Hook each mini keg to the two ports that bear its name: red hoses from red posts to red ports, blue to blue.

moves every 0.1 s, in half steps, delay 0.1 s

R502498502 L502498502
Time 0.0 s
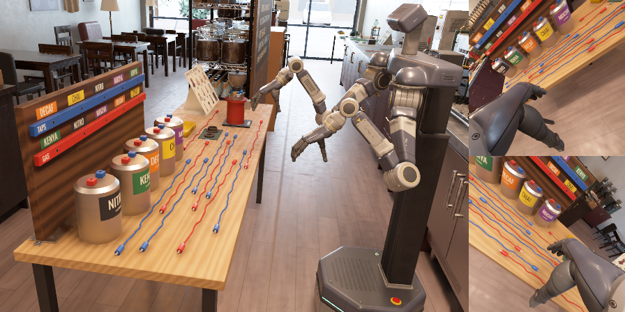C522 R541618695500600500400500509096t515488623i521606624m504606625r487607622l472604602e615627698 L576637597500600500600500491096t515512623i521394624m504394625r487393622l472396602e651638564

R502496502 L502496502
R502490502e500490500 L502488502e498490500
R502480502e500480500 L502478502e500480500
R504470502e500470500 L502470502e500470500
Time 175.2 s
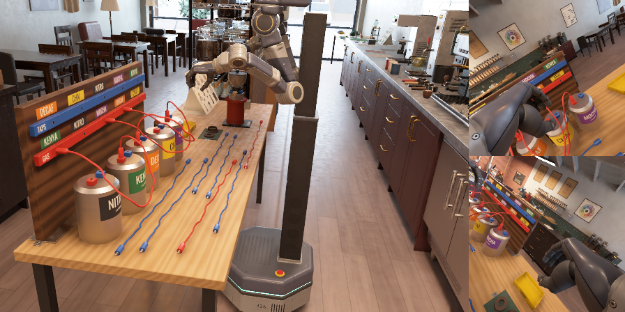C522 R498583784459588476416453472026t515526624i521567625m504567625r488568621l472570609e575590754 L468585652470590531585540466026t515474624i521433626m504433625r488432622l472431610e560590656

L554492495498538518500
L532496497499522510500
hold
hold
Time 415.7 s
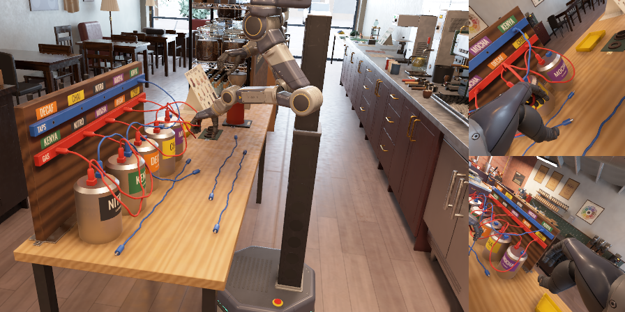C522 R492583734458588476416453474026t515526624i521567625m504567625r487568621l473570609e564592700 L475633646493599515584514448060t515490625i521415626m504416625r488415622l473412609e564578579

hold
hold
Li500499499
Li500498499m501500500
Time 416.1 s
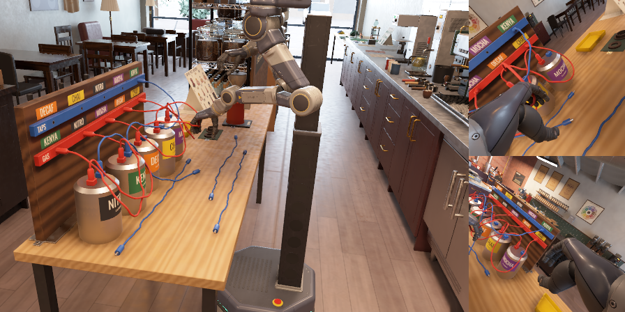C522 R492583734458588476416453474026t515526624i521567625m504567625r487568621l473570609e564592700 L475633646493599515584514448059t515490625i521417626m504417626r488415622l472413609e563578579

hold
Lm500499500
Lt510495501i501489500m500497500
Lt537475497i504475496m500482501r498490500l499497499
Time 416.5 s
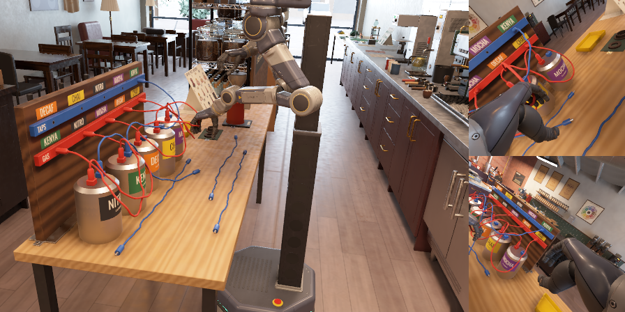C522 R492583734458588476416453474026t515526624i521567625m504567625r487568621l473570609e564592700 L475633646493599515584514448060t515490625i521417625m504415625r488415622l472413609e563578579

Lt552451482i510450480m501455494r496472497l493487495
Lt540432464i510454476m502445483r493454487l486475487
Lt517445466i508466475m502455476r492454477l482471479
Lt501468478i504483483m502475480r493468476l485477478
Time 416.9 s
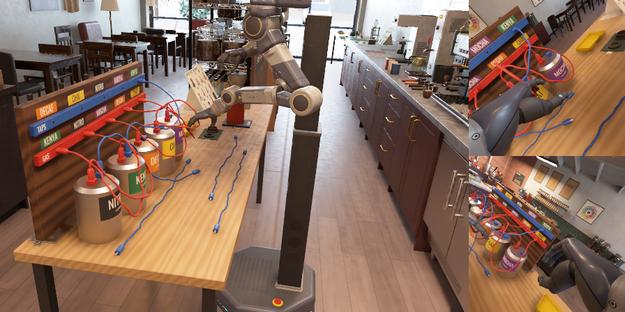C522 R492583734458588476416453474026t515526624i521567625m504567625r487568621l473570609e564592700 L475633646493599515584514448054t572433601i532366606m504362615r482376615l462394601e563578579

Lt497490493i502490488m502484482r496484483
Lt497497498i501495492m501490487l497495493
Lt499498499i500497495m501493490
Lm501497496
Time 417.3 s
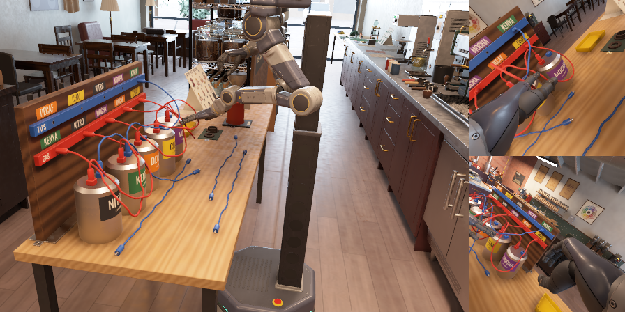C522 R492583734458588476416453474026t515526624i521567625m504567625r487568621l473570609e564592700 L475633646493599515584514448052t569413588i535353592m505341595r477353594l451377582e563578579

Li499499499m501499499
Li499500501m501501502
L504496500495500494500i499501502m501502504
L512490497488502481500i499502502m501503504
